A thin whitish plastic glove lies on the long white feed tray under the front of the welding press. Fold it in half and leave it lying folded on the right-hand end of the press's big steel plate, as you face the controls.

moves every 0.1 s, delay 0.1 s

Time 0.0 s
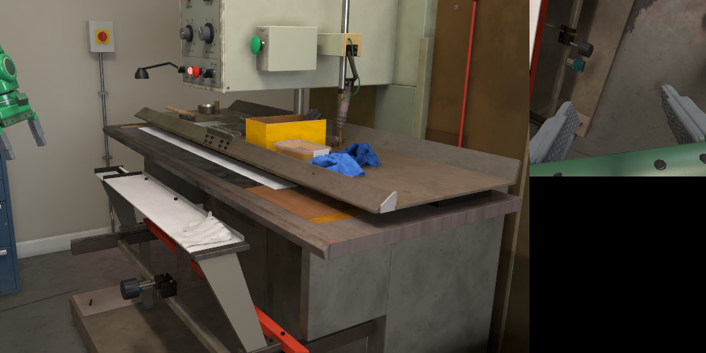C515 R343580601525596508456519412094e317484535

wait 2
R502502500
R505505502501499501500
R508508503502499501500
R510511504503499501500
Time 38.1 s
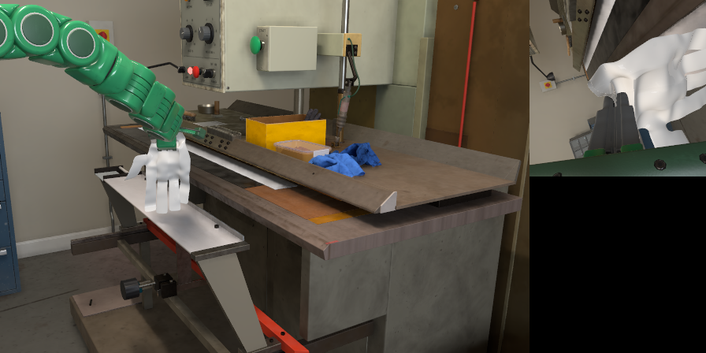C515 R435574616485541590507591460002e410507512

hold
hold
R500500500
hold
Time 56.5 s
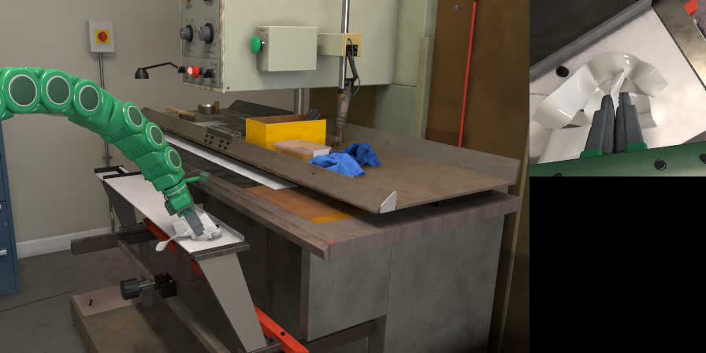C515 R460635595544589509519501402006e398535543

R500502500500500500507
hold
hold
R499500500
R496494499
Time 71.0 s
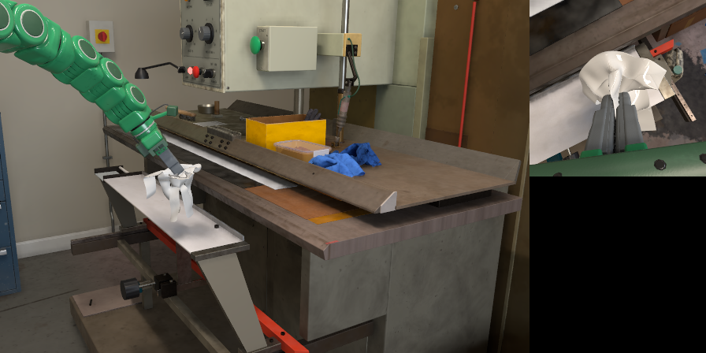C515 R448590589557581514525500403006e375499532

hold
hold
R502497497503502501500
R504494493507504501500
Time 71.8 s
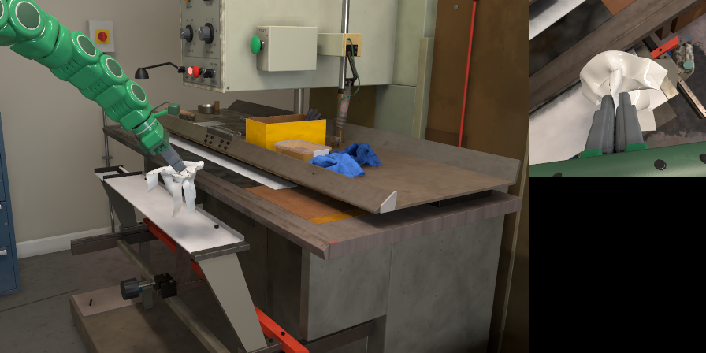C515 R451585583556579523515517403006e377493523

R510486483516510502500
R510485482516509502500
R510483483515509502500
R511485482515509502500
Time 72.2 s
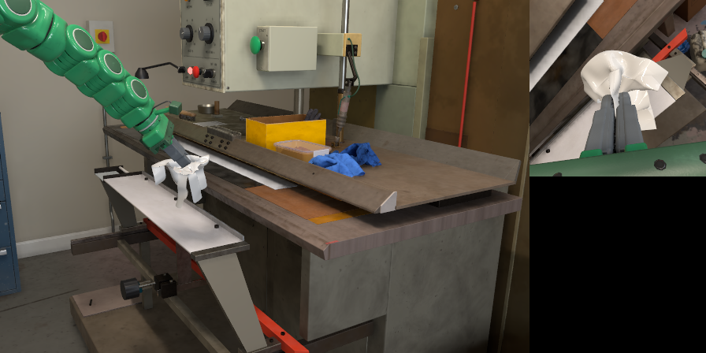C515 R455579577558575532503538407006e377489516

R512486483516509501500
R514485482516509501500
R520486479515509501500
R528488475515510500500
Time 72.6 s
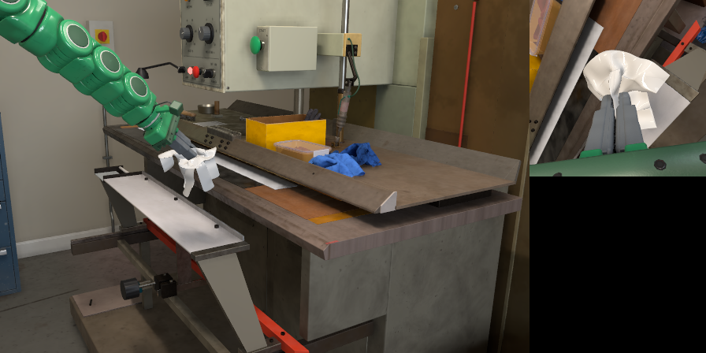C515 R460573570561568541490558419006e377485508

R534488474515511499500
R536489473515510499500
R537490471515510499500
R537489472516511498500
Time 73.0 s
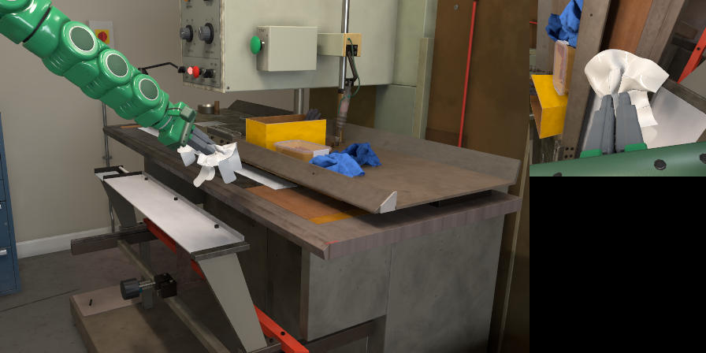C515 R476567557568557546477576439006e386485498

R536489471515511498500
R537489471515510498500
R537490471515510499500
R537490473515510498500e523506484
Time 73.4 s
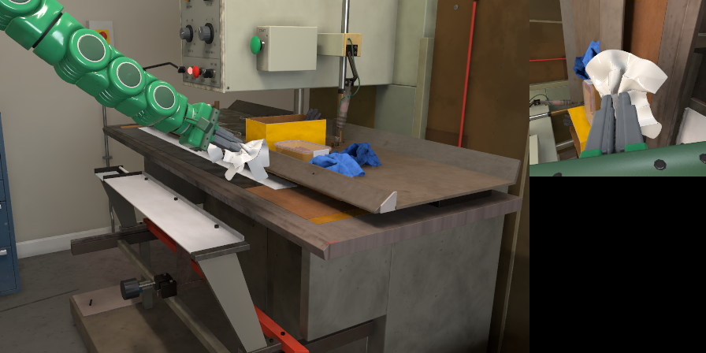C515 R490563546575547546471587459006e392487493

R536492479512509498500
R536494485508507497500
R535496492505505497500
R535498496503504497500
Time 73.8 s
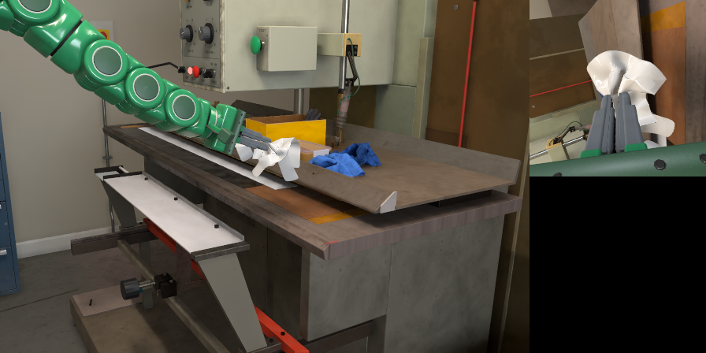C515 R507559537582537544469593479006e403491488

R535499499503503497500
R534500500502502496500
R535498500502502496500
R534498500502503496500
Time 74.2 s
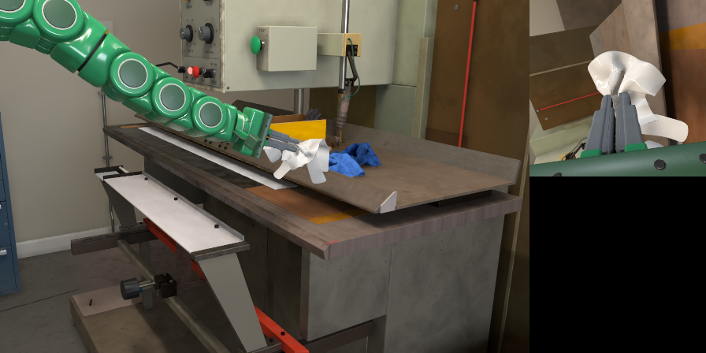C515 R524559535586531540473595485006e415500488

R534500500503503497500
R532499500503502497500
R527499499502501497500
R519501501501501498500
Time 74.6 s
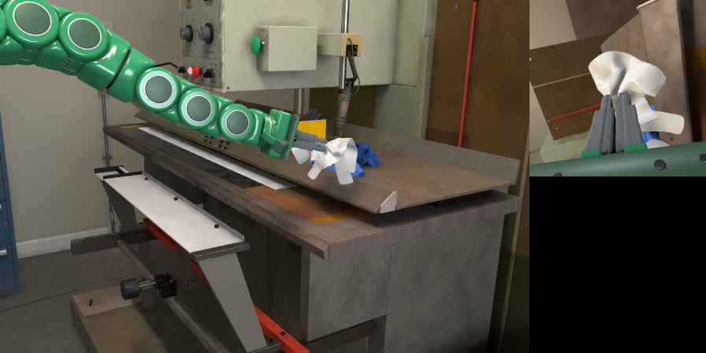C515 R537559534589526538476597490006e423507487

R509499502
hold
hold
hold
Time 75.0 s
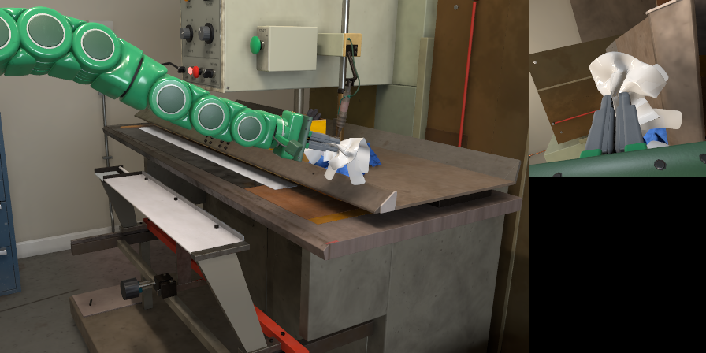C515 R542559534590524537477597491006e427510486

hold
hold
hold
R500499501
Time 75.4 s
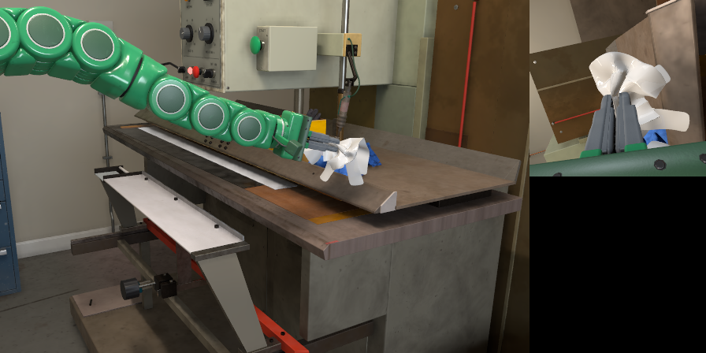C515 R542559535590524537477597491006e427510486

hold
hold
hold
hold
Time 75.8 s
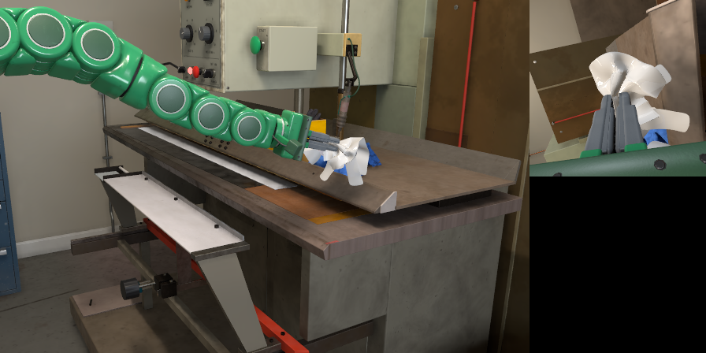C515 R542559535590524537477597491006e427510487

hold
hold
hold
hold
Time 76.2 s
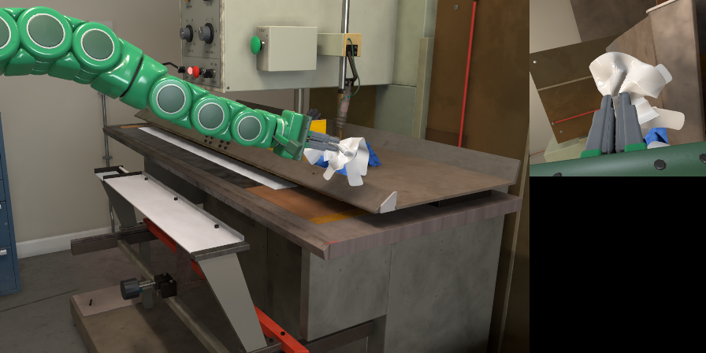C515 R542559535590524537477597491006e427510487

hold
hold
Re503496500
hold
Re504495498
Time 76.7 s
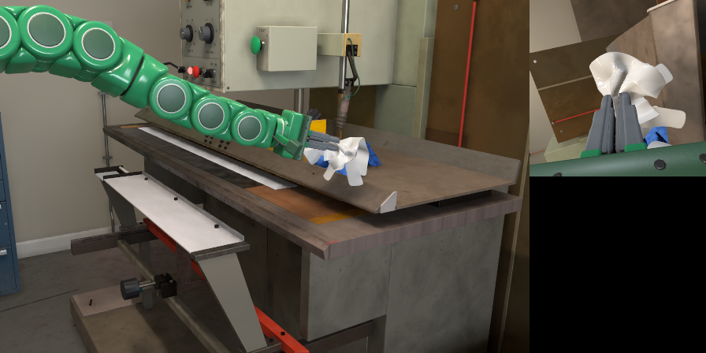C515 R542559535590524537477597491006e428509486

hold
Re504496497
hold
R499501500e503498496
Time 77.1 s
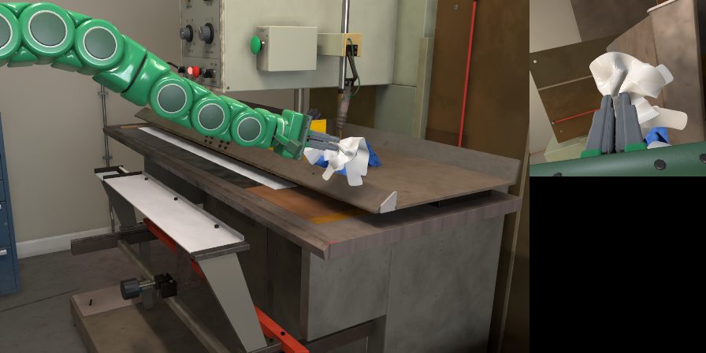C515 R542559535590524537477597491006e429507485

Re504498495
Re504498494
hold
Re503500495
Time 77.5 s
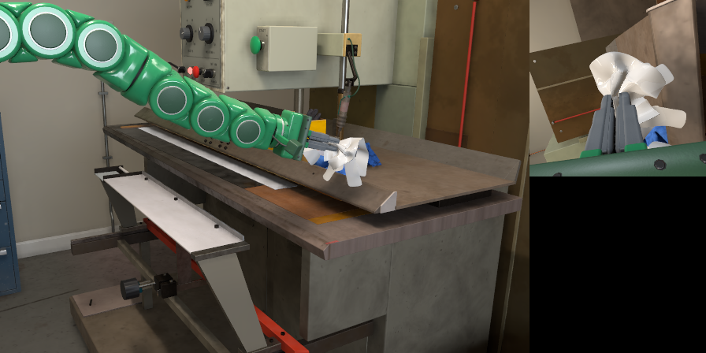C515 R542559535590524537477597491006e430506484

R500499500e503501493
Re504502491
Re504503489
R500499501e505504487
Re505505485
Re505507483
Re505509481
Re504511480
Re504513479
Re503516477
R502502501e504519477
R509507500500500501500e507525480
R517512499499500503500e512531484
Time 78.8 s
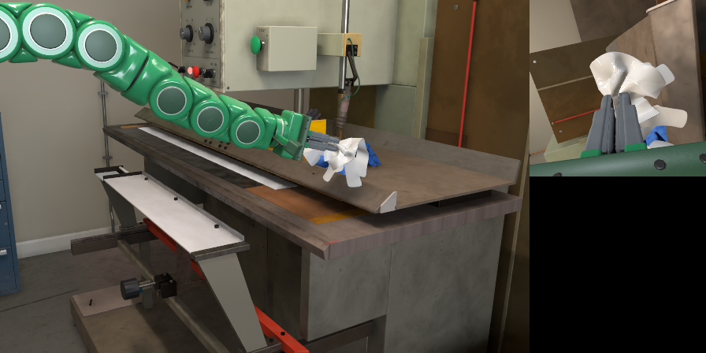C515 R543558535590524537478597491006e430506484

R518530503499498505500e517540487
R516547510499497508500e520547492
R517553512499497509500e522547497
R518541512500496508500e521539502
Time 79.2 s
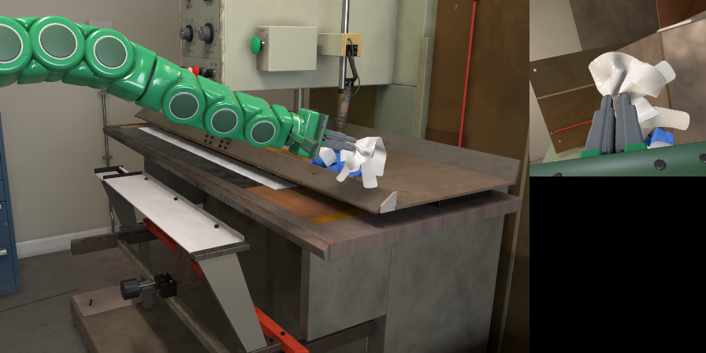C515 R552561531590527534475596489006e433512483

R520522505500498504500e516528507
R519511501499499503500e507526515
R516509503e499534523
R516509506499499502500e495544529
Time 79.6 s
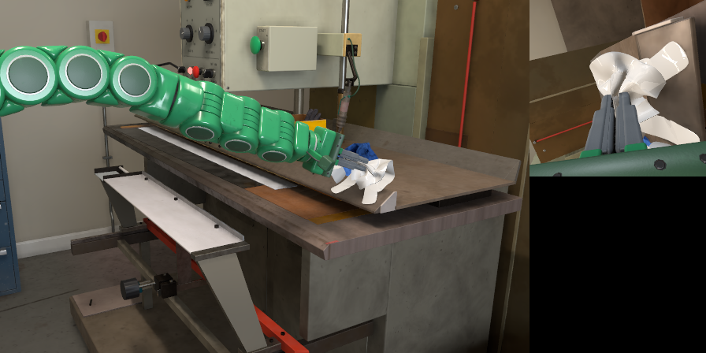C515 R559570534588534534469594488006e443522483

R517519502498499503500e494558533
R519538492495502505500e495574533
R523550480e498584532
R525555471
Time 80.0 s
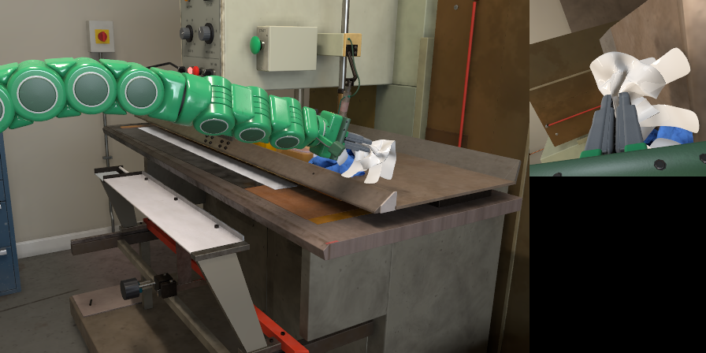C515 R563564548584529545471595493006e446528490

R524548469489509504500
R519535474491509501500
R515520487494507498500
R511509502498503496500
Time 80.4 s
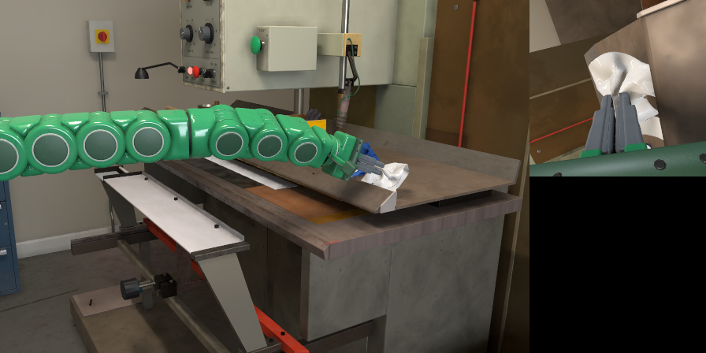C515 R570575542586534538468594487006e448547495

R508503511501500496500
R508504512502499497500
R509502511502499497500
R508502511501499497500
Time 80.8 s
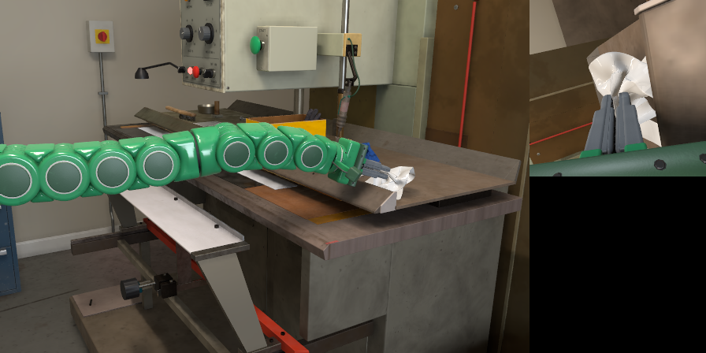C515 R574577546588530537473595488006e451559498

R507503509
R506503507501500498500e511516491
R503501505501500498500e508514491
R501499502501499498500
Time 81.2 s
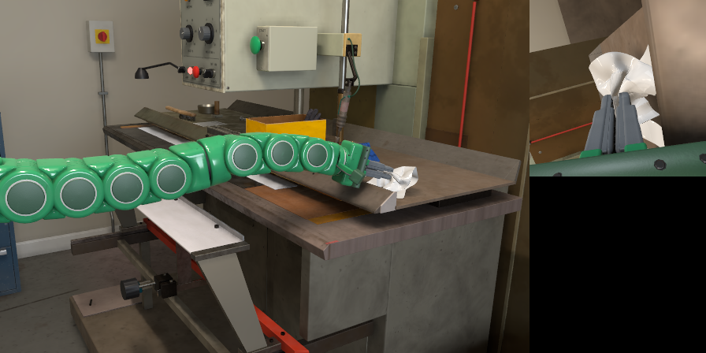C515 R576579550589526537476596489006e456567495

hold
hold
hold
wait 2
R498496499499500502490
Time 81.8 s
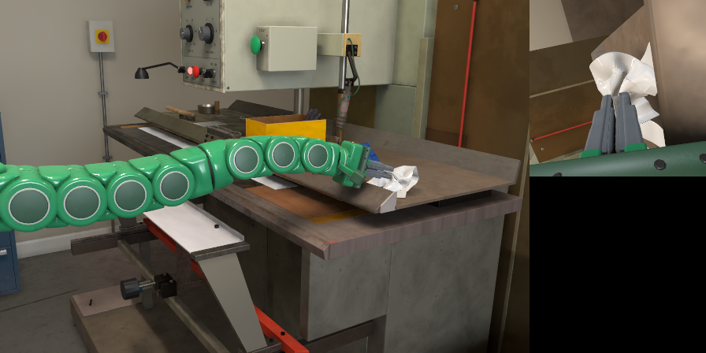C515 R576578550589525538477597490006e457568494

R496492498499500503520
R493493497498500505500
R490498495497500507500
R487499496497500507500
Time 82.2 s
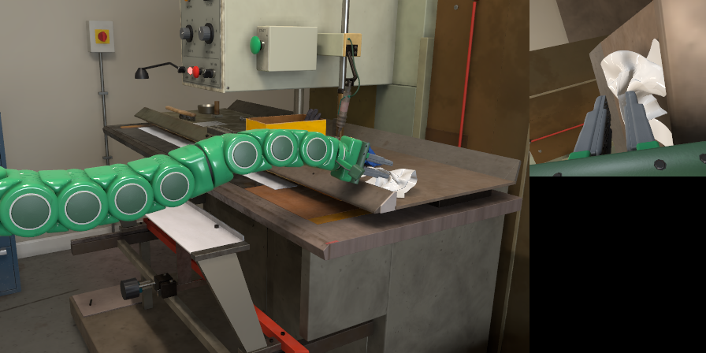C515 R574576549587531538472595487026e457569493

R487500495497500506500
R488499494498500506500
R488499494498500506500
R489500496498500505500
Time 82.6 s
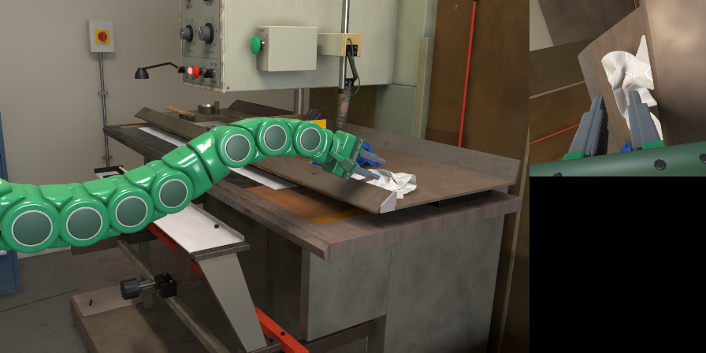C515 R569576547584540536463592484026e456571493

R490500497498500504500
R494498498
hold
hold
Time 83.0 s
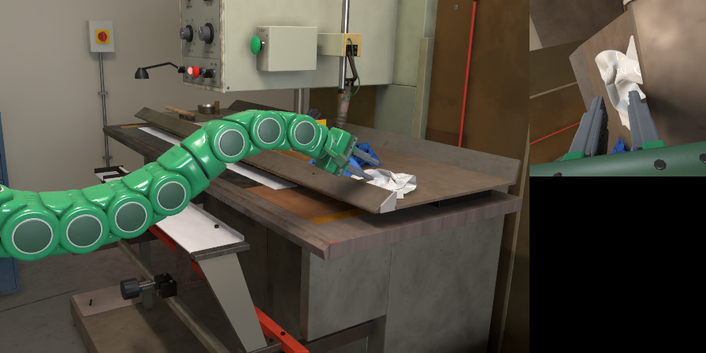C515 R565576546582545535459589482026e455572493

hold
hold
hold
R502493504501500497490
R505487508503499494482
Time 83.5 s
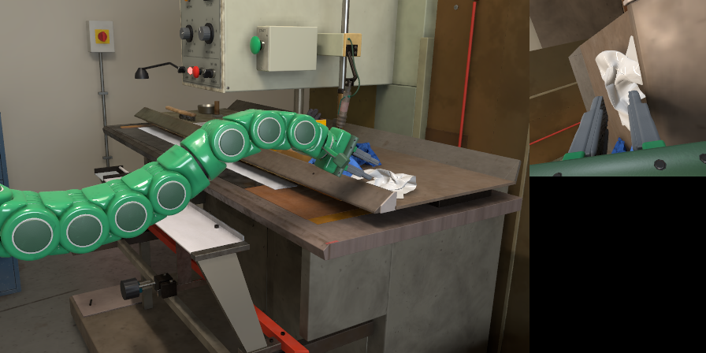C515 R565576546582545535459589482026e455572493

R509488512504498491500
R514491513505498490492
R514495514504499491500
R513499513503499493500
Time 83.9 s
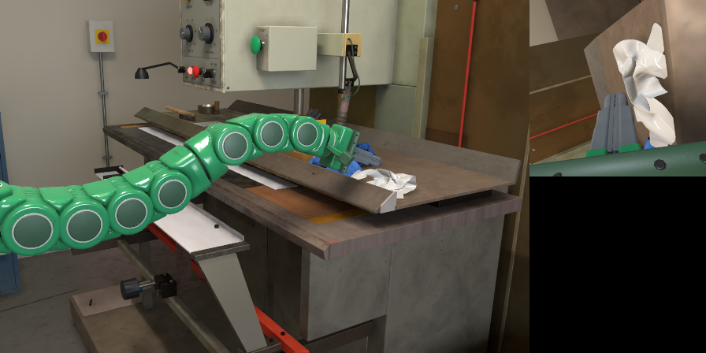C515 R570571551586532539471595487000e456570494

R511500511503499494500
R508504505502499496500
R504511503e498496504
R501513502500500500500e498497505
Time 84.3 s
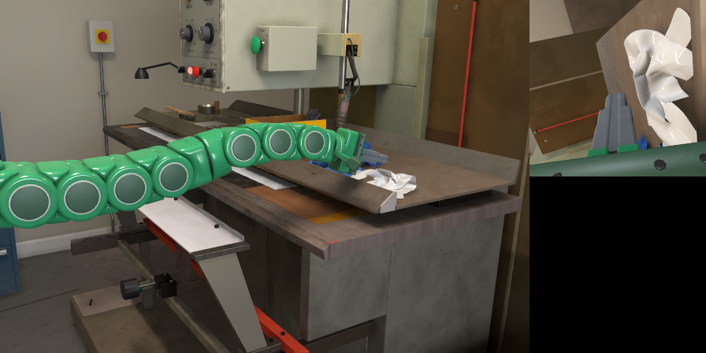C515 R574573555588524542478597490000e456563495

R500513500499501501500
R498513500499500503500
R497514499498500504500
R497511498498500504500
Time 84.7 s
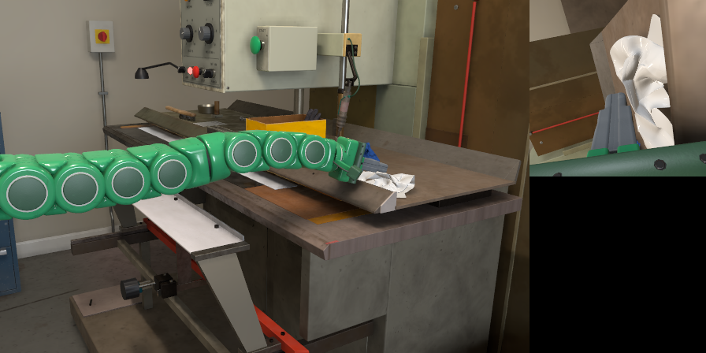C515 R574577555587526541476596489000e456562496

R498509499499500503500
R499506499499500502500
hold
hold
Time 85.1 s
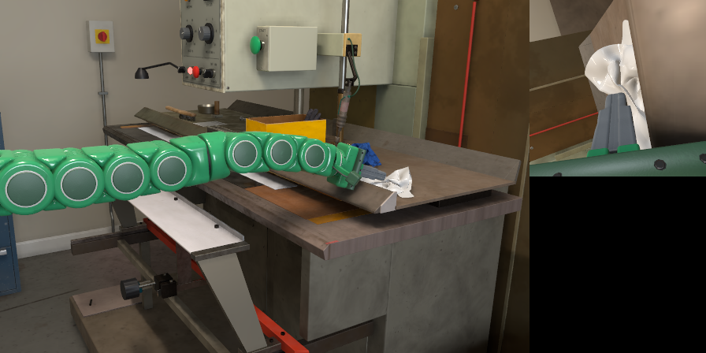C515 R573582555586531541472595487000e456561496

hold
hold
hold
R500499499
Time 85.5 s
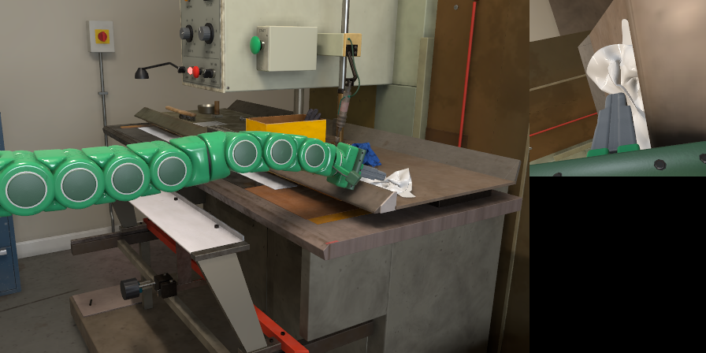C515 R573582554586531540472595487000e456561495

hold
hold
hold
R500500500
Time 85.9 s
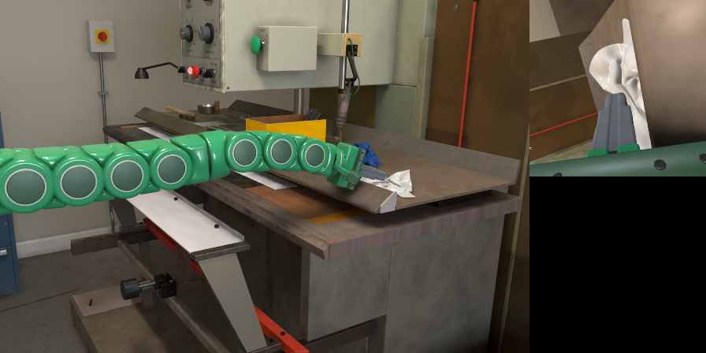C515 R573581554586531541472595487000e455560495

hold
R500495500
R500487500
R499481500501500499500
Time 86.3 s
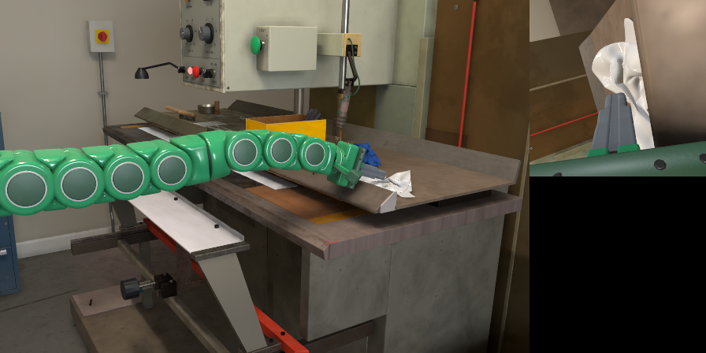C515 R573579554586531541472595487000e456561495

R498480499e495468501
R494476497500500500500e492462502
R490472496499500503500e490456500
R486470493497500505500e488451498
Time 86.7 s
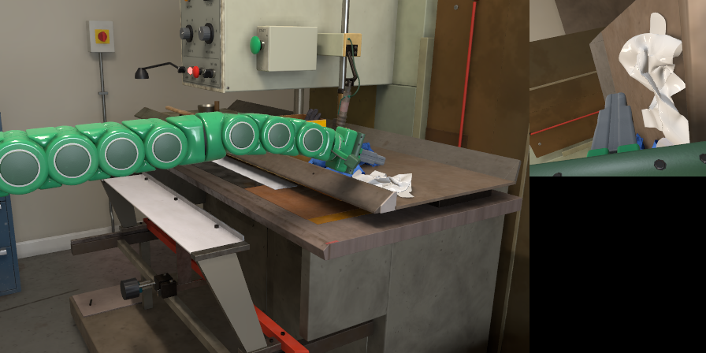C515 R572571553586530541472595487000e454550496

R481471492496500507500e486449497
R479476491496500508500e486454495
R482483492497500507500
R488489495498500505500
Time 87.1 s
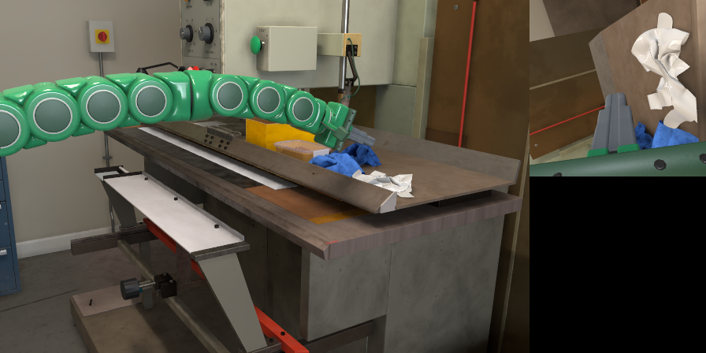C515 R564559550583540539464592483000e448529494

R494497498
R498499499499500501500
R500499500
hold
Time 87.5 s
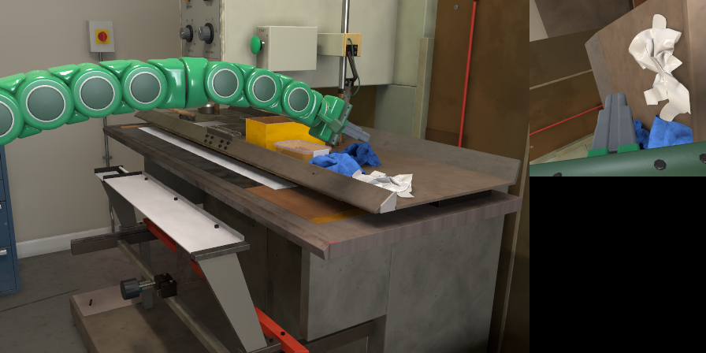C515 R561558549581544538461590481000e446523493

R499498496500501502520
R497496487499502504500
R494491477497503507540
R492487468496504510531
